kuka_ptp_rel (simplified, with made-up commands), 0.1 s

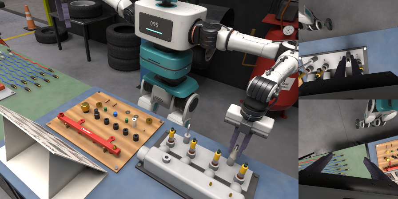R joints 163 75 -134 97 -70 115 -145, 350 -460 308, 0 0 -100, 26 97 0, 128. L joints 77 98 -79 101 92 -88 11, 328 553 86, 0 0 -100, -13 99 0, 19. Torso joints 390. Base. Camera 897 636 651, -61 -53 -60, -67 74 4

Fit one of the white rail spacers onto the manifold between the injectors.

R: PTP_REL {A1 -0.02, A2 -0.06, A3 0.01, A4 -0.01, A5 0.04, A6 -0.02, A7 0.02}
L: PTP_REL {A1 -0.05, A2 -0.02, A3 -0.06, A4 -0.04, A5 0.00, A6 0.10, A7 -0.03}
L: GRIP(0.0)
